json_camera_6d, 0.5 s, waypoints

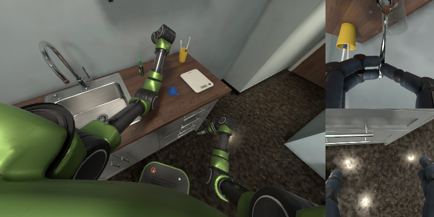R 364 172 920, 5 17 98, 85 -53 5, 126, tips 0 -75 146, 12 74 147, -12 74 147. L 0 -456 774, 21 -26 94, -93 -35 11, 0, tips 0 9 129, 12 -7 131, -12 -7 131. Camera 1509, 0 -55 -84
{"right": {"position": [0.364, 0.172, 0.920], "rotation": [-0.526, -0.833, 0.174, 0.849, -0.526, 0.046], "gripper": 0.126, "thumb": [0.000, -0.075, 0.146], "index": [0.012, 0.074, 0.147], "middle": [-0.012, 0.074, 0.147]}, "left": {"position": [0.000, -0.456, 0.774], "rotation": [-0.299, 0.900, 0.318, -0.931, -0.348, 0.112], "gripper": 0.000, "thumb": [0.000, 0.009, 0.129], "index": [0.012, -0.007, 0.131], "middle": [-0.012, -0.007, 0.131]}}

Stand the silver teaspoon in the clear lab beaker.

{"right": {"position": [0.364, 0.172, 0.920], "rotation": [-0.526, -0.833, 0.174, 0.849, -0.526, 0.046], "gripper": 0.126, "thumb": [0.000, -0.075, 0.146], "index": [0.012, 0.074, 0.147], "middle": [-0.012, 0.074, 0.147]}, "left": {"position": [-0.016, -0.557, 0.809], "rotation": [-0.089, 0.878, 0.470, -0.930, -0.242, 0.276], "gripper": 0.000, "thumb": [0.000, 0.002, 0.125], "index": [0.012, -0.001, 0.127], "middle": [-0.012, -0.002, 0.128]}}
